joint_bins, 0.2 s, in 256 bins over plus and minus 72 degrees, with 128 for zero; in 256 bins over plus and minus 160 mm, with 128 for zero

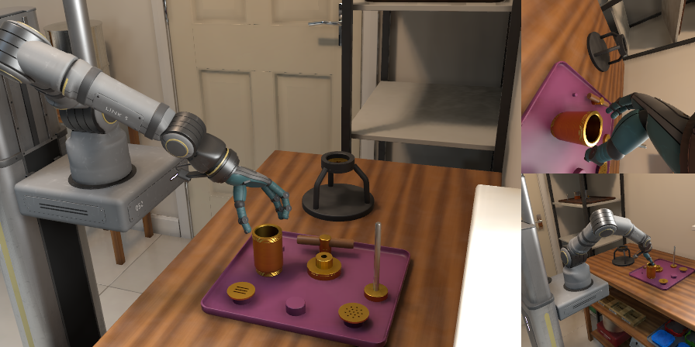R joints 89 49 74 121 -34 16 -70, 490 -104 110, 38 -26 -89, 55 84 0, 65, tips 13 1 104, 18 78 105, 3 78 105. Torso joints 520. Base. Camera 856 -967 636, -36 84 -42, 93 37 -5

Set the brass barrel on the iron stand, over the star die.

124 130 122 128 126 124 128 207 128 128 128 128 128 128 128 128 128 128 128 128 128
